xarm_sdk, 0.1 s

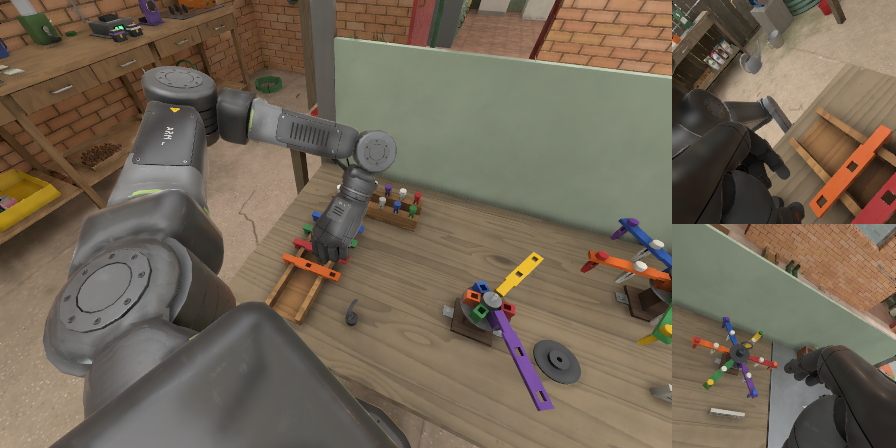R 415 -286 510, 0 0 -100, 100 0 0, 96, tips 15 -12 123, 21 106 124, 4 106 125, -13 107 122, -28 104 102. L 276 299 122, -1 -3 -100, 100 9 -1, 14, tips 15 -26 124, 15 -68 126, 6 -43 74, -10 -40 66, -21 -39 60. Base. Head 45 48. Camera 58 56 587, 45 47 -75, 71 -71 -2
right.set_servo_cartesian([415.2, -285.5, 510.1, 179.9, 0.1, 89.9])
right.set_gripper_position(850)
right.move_thumb(14.9, -12.0, 123.1)
right.move_index(21.1, 105.6, 124.2)
right.move_middle(3.9, 106.3, 125.3)
right.move_ring(-12.5, 106.7, 121.6)
right.move_little(-28.2, 104.4, 102.2)
left.set_servo_cartesian([276.4, 299.0, 121.7, -179.2, 1.6, 95.0])
left.set_gripper_position(126)
left.move_thumb(14.9, -26.3, 124.2)
left.move_index(14.9, -67.6, 125.6)
left.move_middle(6.4, -43.4, 74.3)
left.move_ring(-10.2, -40.2, 65.7)
left.move_little(-21.4, -38.8, 59.5)
base.move(0.0, 0.0, 0.0)
head.move(45.0, 48.0)

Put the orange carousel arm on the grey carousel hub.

right.set_servo_cartesian([415.1, -285.2, 510.4, 179.9, 0.1, 89.9])
left.set_servo_cartesian([256.5, 351.1, 109.8, -179.3, 0.9, 102.0])
left.set_gripper_position(121)
left.move_thumb(14.9, -26.4, 124.2)
left.move_index(14.7, -67.1, 125.5)
left.move_middle(6.3, -43.6, 74.6)
left.move_ring(-10.3, -39.8, 66.2)
left.move_little(-21.2, -39.5, 58.7)
head.move(44.9, 48.0)
